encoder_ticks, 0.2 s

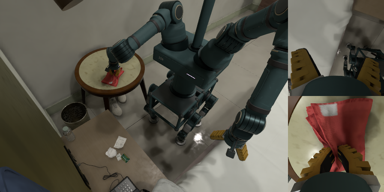R joints -1 99 -69 114 -61 -57 30, 305 -437 538, 1 -1 -100, 47 -88 1, 5. L joints 19 29 -19 115 -17 27 -20, 420 430 781, 0 0 -100, 0 -100 0, 87. Torso joints 8. Camera 877 382 1455, -47 -43 -77, -69 72 2
2038,3175,1259,3345,1350,1395,2392,5,2263,2375,1835,3360,1855,2352,1820,87,8

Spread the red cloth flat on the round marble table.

2032,3167,1245,3355,1336,1384,2397,6,2263,2375,1835,3360,1855,2352,1821,87,8
